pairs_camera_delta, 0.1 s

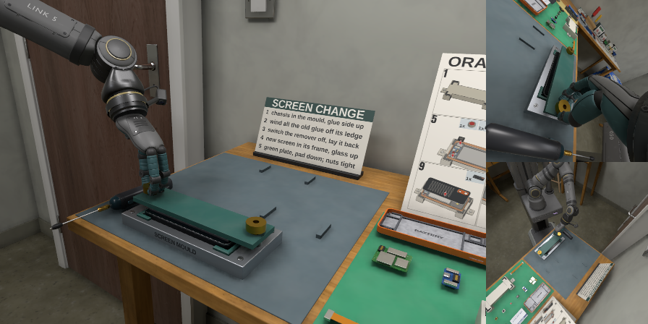R -148 37 566, -2 94 35, 58 29 -76, 16, tips 7 24 103, 21 52 105, 4 54 105. Base. Camera 286, 2 -94 -34

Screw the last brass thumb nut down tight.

position x=-1 y=+0 z=-1 rotation rx=-0.2 ry=+5.9 rz=+2.0 grip=-16 thumb thumb_x=+15 thumb_y=+34 thumb_z=-17 index index_x=-5 index_y=-19 index_z=-9 middle middle_x=+0 middle_y=-17 middle_z=-9
